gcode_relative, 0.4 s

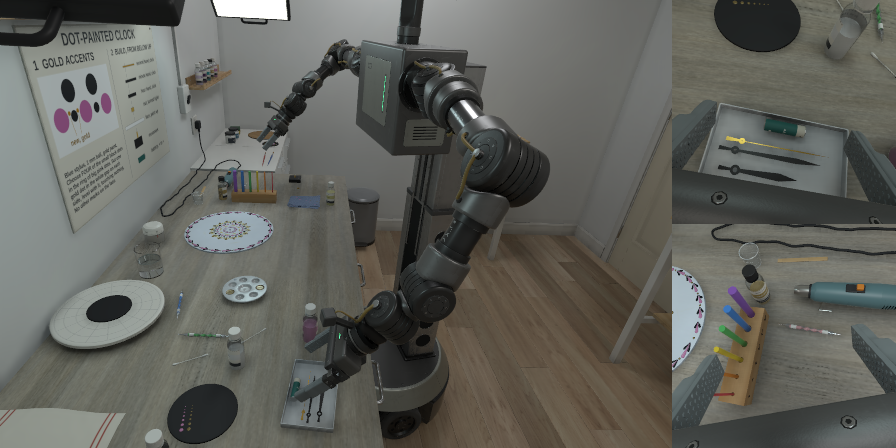R 430 -502 965, 67 9 -74, 13 -99 0, 110. L 430 595 831, 67 -22 -71, -32 -95 0, 110. Base. Camera 534 1137 1436, -23 -86 -46, -97 23 5

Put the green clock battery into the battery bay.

T1 G91 G1 X-62.0 Y-59.8 Z-47.8 A-0.3 B-0.8 C-7.9 S110.0
